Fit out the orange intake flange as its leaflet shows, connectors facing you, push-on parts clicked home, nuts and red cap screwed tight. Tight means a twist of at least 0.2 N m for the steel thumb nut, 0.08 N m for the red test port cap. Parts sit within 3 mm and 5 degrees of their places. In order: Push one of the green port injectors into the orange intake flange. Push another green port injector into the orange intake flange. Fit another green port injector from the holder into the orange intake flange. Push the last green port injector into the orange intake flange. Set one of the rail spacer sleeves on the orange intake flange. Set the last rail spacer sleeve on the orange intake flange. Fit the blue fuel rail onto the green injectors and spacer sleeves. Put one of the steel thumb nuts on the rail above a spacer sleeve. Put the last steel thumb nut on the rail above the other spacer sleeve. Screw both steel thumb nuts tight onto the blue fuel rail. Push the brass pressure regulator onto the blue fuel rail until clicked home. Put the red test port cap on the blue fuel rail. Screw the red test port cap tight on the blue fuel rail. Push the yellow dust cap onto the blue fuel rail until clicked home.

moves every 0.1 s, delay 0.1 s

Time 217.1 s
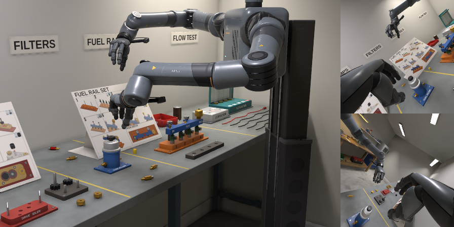C513 R450550673493589456480455413050t517513624i527580625m506580624r487540566e527502765 L458587593480589541540545420033t517478623i526429625m506429625r487460567e557538527

R500503501 L500502501
R500509500e500509500 L500509500e500509500
R500517499e500518500 L500518499e500518500
R500523499e500523500 L500524499e500523500
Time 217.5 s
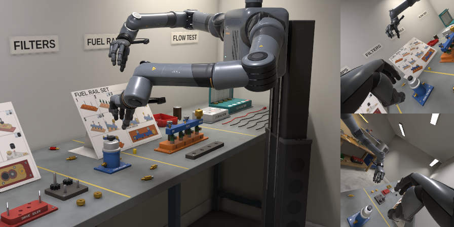C513 R450552673493589456481455413050t517513624i527580625m506580624r487540566e526503765 L458589593480589540540545420033t517478623i526429625m506429625r487460567e557540527

R500526500e500523500 L500526500e500524501
R500524500e500522500 L500523501e500523501
R500521500e500521500 L500521500e500521500
R501519500e500520500 L500519500e500520499
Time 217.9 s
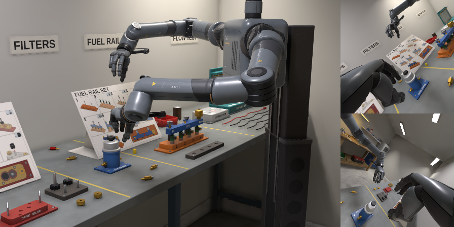C513 R450564673493589456481455413050t517513624i527580625m506580624r487540566e526516765 L458601593480589541540545420033t517478623i526429625m506429625r487460567e557552527

R501514501e501518500 L500514500e500517499
Re501510500 Le500509499
hold
hold
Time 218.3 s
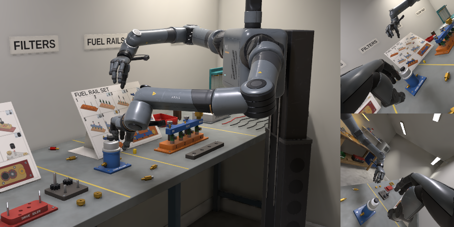C513 R450568673493589456481455413050t517513624i527580625m506580624r487540566e527521765 L458606593480589540540545420033t517478623i526429625m506429625r487460567e558557527

hold
hold
L500501500
R500501499e500508501
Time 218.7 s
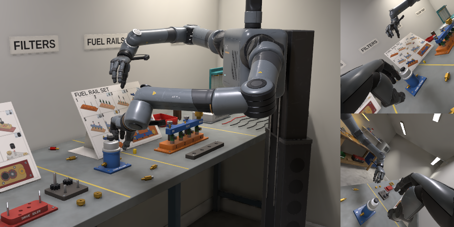C513 R450568673493589456481455413050t517513624i527580625m506580624r487540566e527520765 L458606593480589540540545420033t517478623i526429625m506429625r487460567e557557527

Re500518502
Re503521503
Re502521502 Le501501500
Re502524501 Le500500500
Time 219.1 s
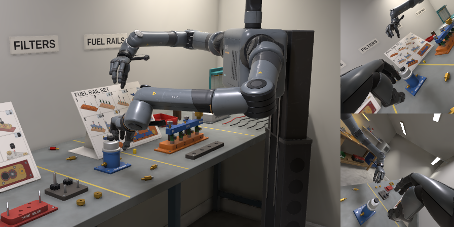C513 R450568673493589456481455413050t517513624i527580625m506580624r487540566e527529766 L458606593480589540540545420033t517478623i526429625m506429625r487460567e558557527

Re503527501
Re501529498
Re500530496
Re500524496
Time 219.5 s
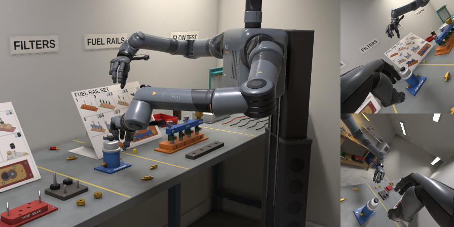C513 R450568673493589456481455413050t517513624i527580625m506580624r487540566e528538766 L458606593480589540540545420033t517478623i526429625m506429625r487460567e558557527

hold
hold
hold
R499496509500502500500t500505500i500495500m500496500
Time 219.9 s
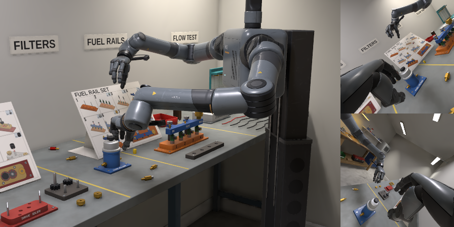C513 R450568673493589456480455413050t517513624i527580625m506580624r487540566e528544765 L458606593480589540540545420033t517478623i526429625m506429625r487460567e558557527

R498492522500505500500m500495500
R497494537498508500500t500505500i499494500m500495500
R495498548497509501500t500504500i499494500m500495500
R494500553496509501500t500504500m500495500
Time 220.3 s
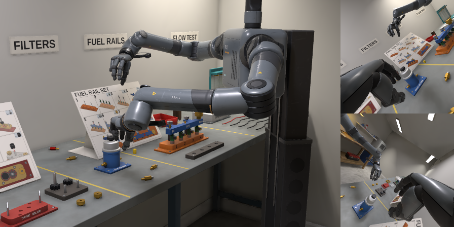C513 R449566684488589455473454416040t517518624i526574625m506575624r487540566e534541768 L458606593480589541540545420033t517478623i526429625m506429625r487460567e558557527

R494501554497509501500t500504500e526493510
R493501553499509500500t500501500m500499500e522491508
R493500552501509500500t500507499i500496499m500497499r500500499e519493506
R493500552503509499500t500501500i500500499m500499500r500500501e516491505
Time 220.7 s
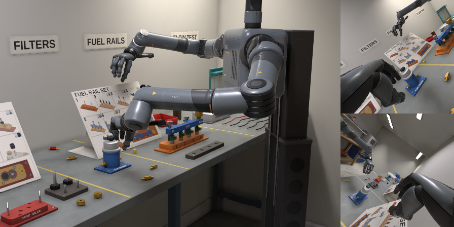C513 R446566708481587454462450422033t517521624i526571625m506571624r487540566e546538772 L458606593480589541540545420033t517478623i526429625m506429625r487460567e557557527

R493500552505510497500t500501500i500501500e510488503
R493500552507509495500r500500501e506483503
R492499552509509494500e502481500
R492499551511510493500e499477499 L500500499
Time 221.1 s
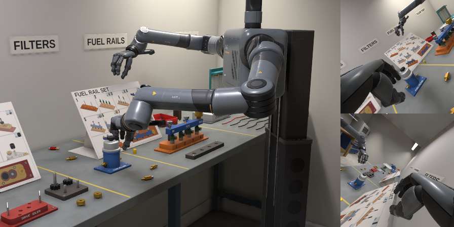C513 R443566732479591465449459424031t517523623i526571625m506570624r487540567e551533774 L458606593480589541540545420033t517478623i526429625m506429625r487460567e557557527

R492501550512510492500e494478498
R492508548512509491500
R493516545511509491500
R494529536509509493500
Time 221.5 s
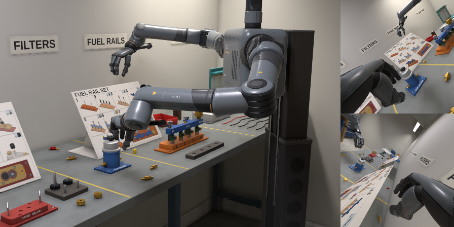C513 R441569754488598483434479427031t517523623i526571625m506570624r487540567e548525773 L458606592480589540540545420033t517478623i526429625m506429625r487460567e558557527

R495537526507508494500 L499500501
R497542516505507496500 L500500501
R499544509503506498500
R500545506502505498500e497516499
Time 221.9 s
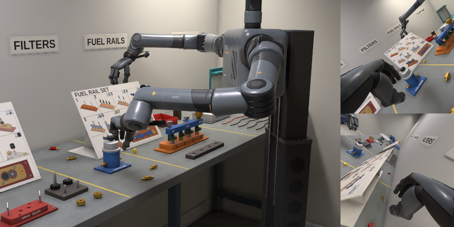C513 R440585765495600493425491434031t517523623i526571625m506570624r487540567e545530773 L458606593480589540540545420033t517478623i526429625m506429625r487460567e557557527

R499545505502504498500e496516498
R498545505502504499500
R498545505502505498500 L500500499
R498544504502505498500
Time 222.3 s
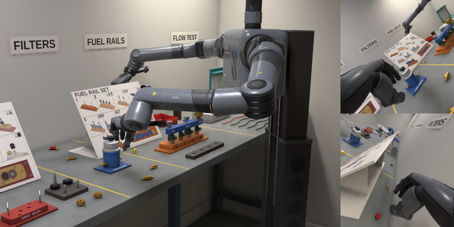C513 R440605767498600495421495439031t517523623i526571625m506570624r487540567e543538772 L458606593480589540540545420033t517478623i526429625m506429625r487460567e558557527

R499544504502505498500
R500544505502504498500
R499542506502504499500
R499533504502504499500
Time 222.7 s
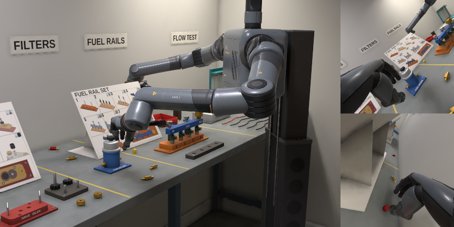C513 R440625769501600498417500444031t517523623i526571625m506570624r487540567e540548769 L458606593480589540540545420033t517478623i526429625m506429625r487460567e558557527

R500523503
R500512502501501500500
R500505501
R500502500
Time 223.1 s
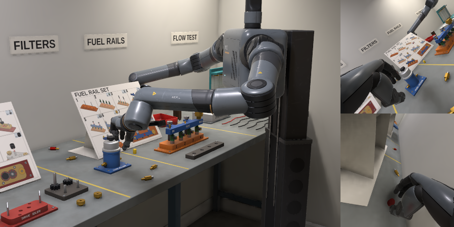C513 R440634771502600499415501447031t517523623i526571625m506570624r487540567e538554766 L458606593480589540540545420033t517478623i526429625m506429625r487460567e558557527

hold
hold
L500500501
R501499500
hold
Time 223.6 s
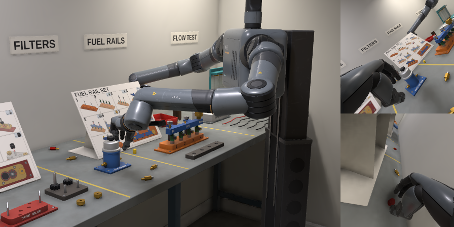C513 R440634771502600500415501447031t517523623i526571625m506570624r487540567e538555766 L458606593480589540540545420033t517478623i526429625m506429625r487460567e558557527

R500503500
R497509498500500499500
R497514498t500505500i499494500m500495500e492505494 L500500499
R498514499
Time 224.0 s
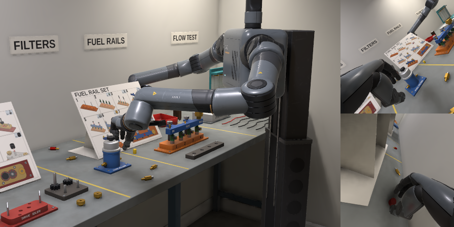C513 R439637770503600499415502447031t517523623i526571625m506570624r487540567e537556765 L458606593480589540540545420033t517478623i526429625m506429625r487460567e558557527

R499510500i499494500m500495500
Rt500504500i499494500m500495500
Rt500503500i499494500m500495500
Rt500504500i499494500m500495500
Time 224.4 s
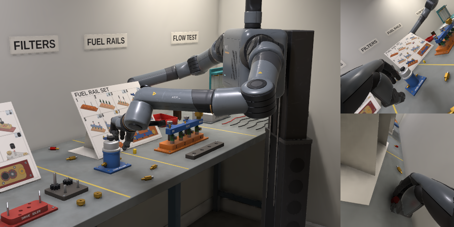C513 R439640770503600499415502447017t517529623i525563625m506563625r487540567e535557764 L458606593480589540540545420033t517478623i526429625m506429625r487460567e558557527

R501500501t500501500m500495500 L499500501
Rt500499500i500499499m500495500
Rt500504499i500496499m500499499r500500499
Rt501510497i500495498m500499498r500500497
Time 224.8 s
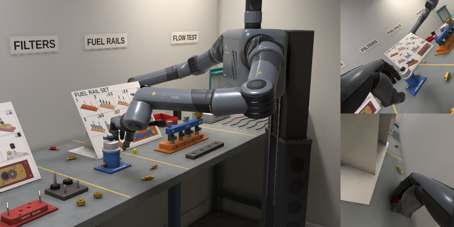C513 R439640770503600500415502447015t517528624i525560625m506558625r487540567e535557764 L458606593480589540540545420033t517478623i526429625m506429625r487460567e557557527

R500500499t501511497 L501499499
R500493498m500498499r500500497 L501495499
R500482498500499500500i500495498m500497499r500500497 L501488499
R501469497500496500500i500494498r500500497 L501479500
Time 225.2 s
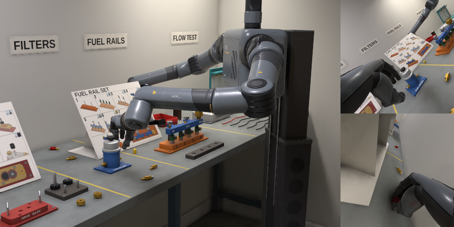C513 R439638770503600500415502447013t516531623i525560625m506560624r487541564e536557764 L458605593480589540540545420033t517478623i526429625m506429625r487460567e558557526

R502458495500493500500r500500497 L501473500
R502451494500492500500m500496499r500500497 L501474500
R502448493500491500500t502510498 L500479500e500487496
R502448492499491500500t502511497i499493498m500495498r500501497 L500487500
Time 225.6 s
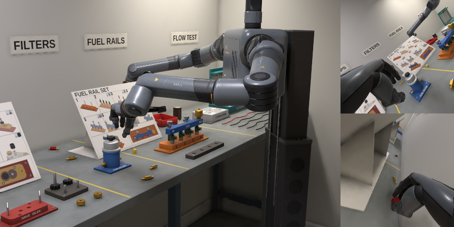C513 R439619768503600500421502439012t516531623i525560625m506560624r487541560e539548768 L459594593480589540540545420033t517478623i526429625m506429625r487460567e558552525

R502447492499491499500e501475504 L500494500
R502447492500491499500e499475503 L500499500
R501447492500491500500r500501499e499477502
R502448491499491500500
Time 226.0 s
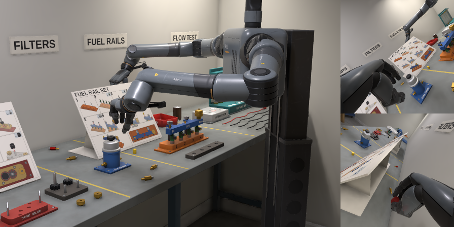C513 R440596764503600500430502428012t517531623i525560625m506559624r487542557e540537771 L458592593480589540540545420033t517478623i526429625m506429625r487460567e558549524

R503447490499490500500
R505451483500490499500
R507458474500489499500
R509468464500489500500
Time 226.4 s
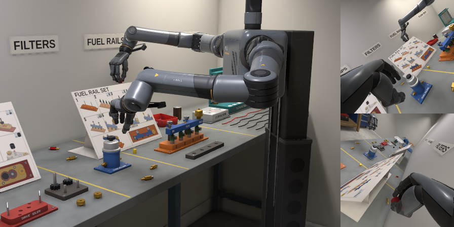C513 R441574758503600500442502419012t517531623i525560625m506559624r486542557e539530771 L458592593480589540540545420033t517478623i526429625m506429625r487460567e558550524

R512481455500489500500
R513491450499490500500e502494501
R514497449499490499500e501497500
R514500449499490499500e498500499
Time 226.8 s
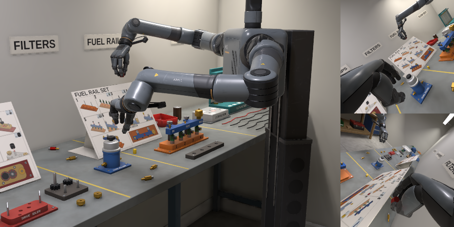C513 R445566738502600501456502410012t517531623i525560625m506559624r486542557e539527771 L458591593480589540540545420033t517478623i526429625m506429625r487460567e558549524

R514501449499491500500
R513500449500491500500
R514500449500490500500
R514499448499490500500
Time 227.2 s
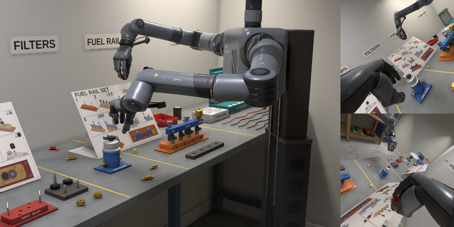C513 R452567713503600501471502404012t517531623i525560625m506559624r486542557e535529769 L458592593480589540540545420033t517478623i526429625m506429625r487460567e558549524

R514500449499491500500
R514500449499491500500
R513500449499491500500
R513500449500490500500
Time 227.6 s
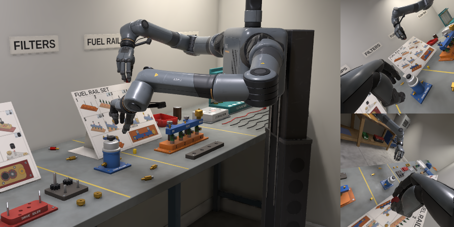C513 R457566693503600501483501401012t517531623i525560625m506559624r486542557e529534767 L458592593480589540540545420033t517478623i526429625m506429625r487460567e558549524

R514501449500490500500e474511482
R513506451499489500500e475510481
R512513454499487500500e476515478
R511522461499485501500
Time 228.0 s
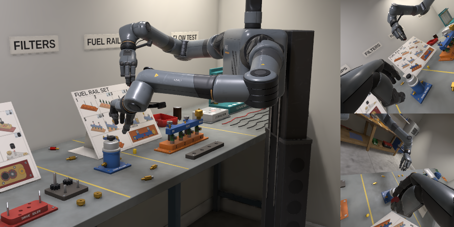C513 R462568671503600501500501400012t517531623i525560625m506559624r486542557e518539759 L458592592480589540540545420033t517478623i526429625m506429625r487460567e558549524

R509531468499484500500
R507536476500483500500
R505538483500483500500
R504535488499486500500
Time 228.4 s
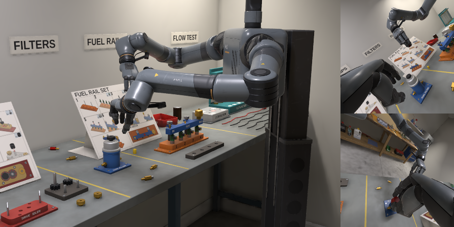C513 R465582658502600501525501403012t517531623i525560625m506559624r486542557e509548749 L458592593480589540540545420033t517478623i526429625m506429625r487460567e558549524

R503527491499490500500
R502516495500494501500
R501506498
R500500500500499500500
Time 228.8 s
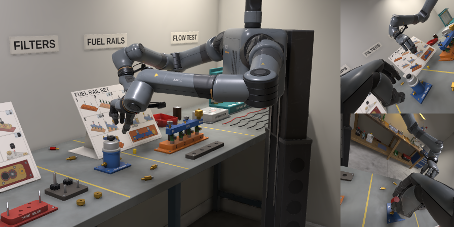C513 R466592654502600501538500407012t517531623i525560625m506559624r486542557e507553744 L458592593480589540540545420033t517478623i526429625m506429625r487460567e558549524

hold
R500500500
B500500497
B500500490
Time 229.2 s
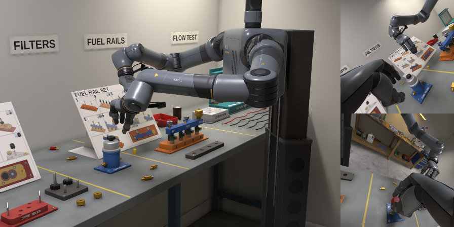C513 R466592655502600501538500408012t517531623i525560625m506559624r486542557e507553744 L458592593480589540540545420033t517478623i526429625m506429625r487460567e558549524

B500500479
B499500468
B499500458
L500500502 B499500449
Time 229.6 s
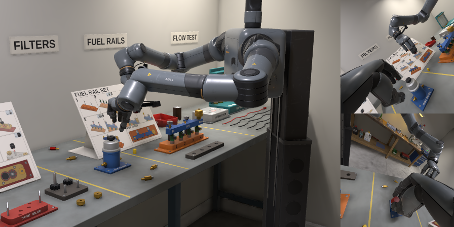C513 R467592665502600501530500405012t517531623i525560625m506559624r486542557e516553750 L454592604483589542533545417033t517478623i526429625m506429625r487460567e548549527

R500499502 L500500502 B499500441
B498500435
R501500501 L500499501 B498500429
B498500425
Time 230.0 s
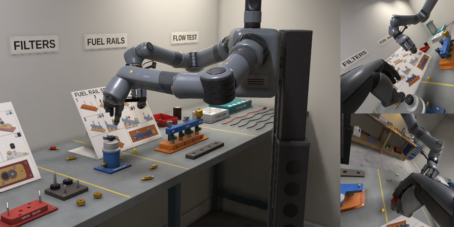C513 R472592685503600500514500401012t517531623i525560625m506559624r486542557e530553760 L449592627491589544519545413033t517478623i526429625m506429625r487460567e531549534

B497500422
B497500420
B497500419
B498500420
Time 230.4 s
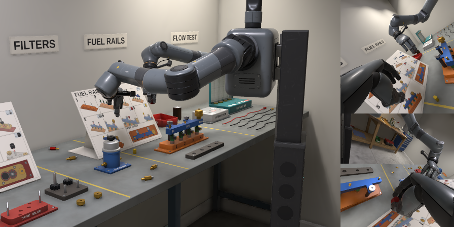C513 R484592712502600500491500400012t517531623i525560625m506559624r486542557e558553770 L448592661501589545498545411033t517478623i526429625m506429625r487460567e507549551

B498500424
B497500429
B497499435
B498499441
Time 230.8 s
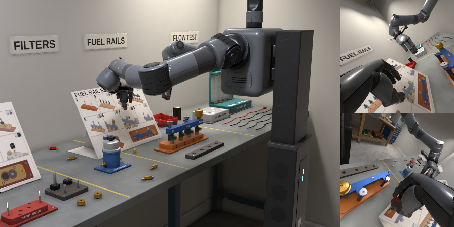C513 R501592734502600499469500405012t517531623i525560625m506559624r486542557e587553774 L455592692511589544478545413033t517478623i526429625m506429625r487460567e487549572

B498499449
B498499459
R499500499 B499499469
L499500498 B499499479
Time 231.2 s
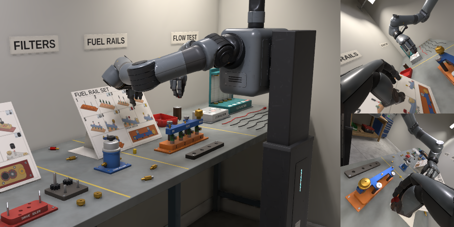C513 R515592745502600499455500411012t517531623i525560625m506559624r486542557e608553773 L463592711517589542466545418033t517478623i526429625m506429625r487460567e476549589

B499499491
R499499498 L499500498 B494499501
L500500498 B482499509
B466499514
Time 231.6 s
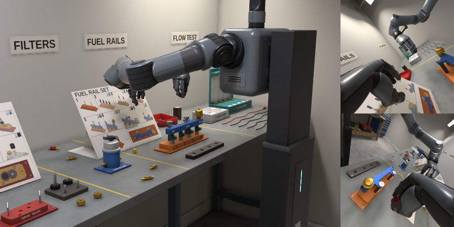C513 R516593744502600498455499411012t517531623i525560625m506559624r486542557e611553770 L464592710518589541466545417033t517478623i526429625m506429625r487460567e478549588

B455499513
R507496495 B451499512
B454500512
B465500507
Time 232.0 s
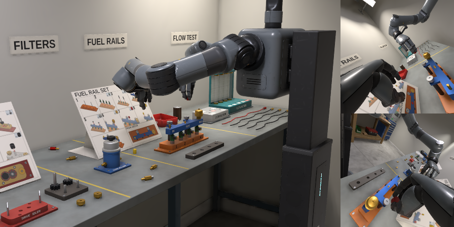C513 R526592726502600499460500408012t517531623i525560625m506559624r486542557e617553761 L476591689515589543470545416033t517478623i526429625m506429625r487460567e493549573

B482501500
hold
hold
hold
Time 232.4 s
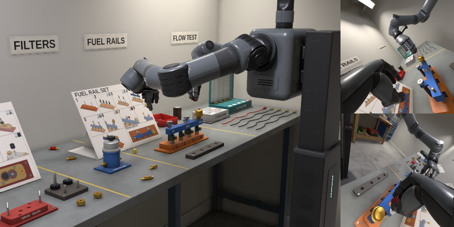C513 R531592722502600499460500408012t517531623i525560625m506559624r486542557e623553755 L481592685515589543471545416033t517478623i526429625m506429625r487460567e501549565

hold
hold
hold
hold
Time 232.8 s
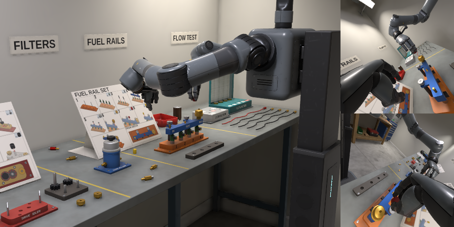C513 R531592722502600499461500408012t517531623i525560625m506559624r486542557e623553755 L481591684515589543471545416033t517478623i526429625m506429625r487460567e501549566

hold
hold
R500500498 B500500500
R497504492500497500500
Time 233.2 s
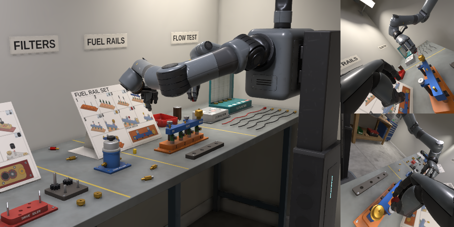C513 R530592722502600499461500408012t517531623i525560625m506559624r486542557e622553755 L480592685515589543471545416033t517478623i526429625m506429625r487460567e501549565

R491511486500493500500
R485518479500490500500
R481522474500488500500
R480523472501487500500
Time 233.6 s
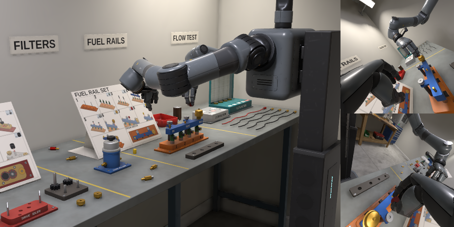C513 R525598715502600499472499404012t517531623i525560625m506559624r486542557e616556753 L480592684515589543471545416033t517478623i526429625m506429625r487460567e501549565

R482521473501488501500
R489518481500492501500
R495514491500496501500
R499509498500498501500
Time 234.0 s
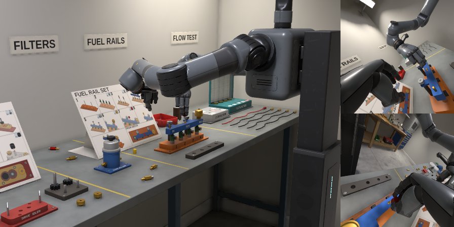C513 R518607705502600499487500401012t517531623i525560625m506559624r486542557e604560748 L480592684515589543471545416033t517478623i526429625m506429625r487460567e501549565

R500505500
hold
hold
hold
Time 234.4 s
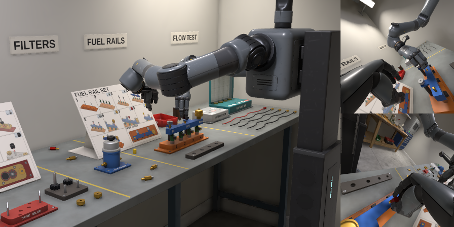C513 R518609705501600499488499401012t517531623i525560625m506559624r486542557e603561747 L480592684515589543471545416033t517478623i526429625m506429625r487460567e501549565

hold
hold
R501499500
hold
hold
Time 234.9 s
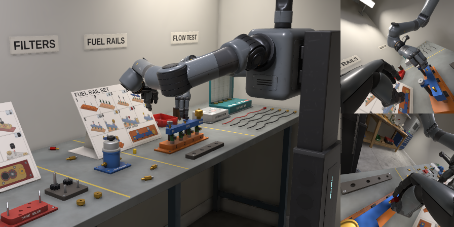C513 R518608705501600499488499401012t517531623i525560625m506559624r486542557e603561747 L480592684515589543471545416033t517478623i526429625m506429625r487460567e501549565

hold
R502503500t500510498r500501499
R503506499
R503507499
R501507499
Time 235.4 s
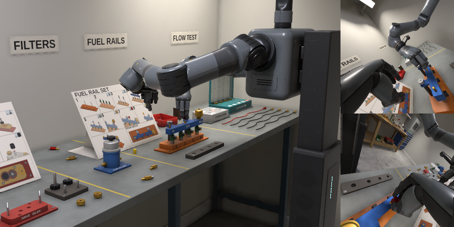C513 R519610705501600499488499401012t516531623i525559625m506559624r486543556e604562747 L480592684515589543471545416033t517478623i526429625m506429625r487460567e501549565

R500507499
R500506500500504499500
R501504500500523499500
R501502500500543500500t503511497i500494498
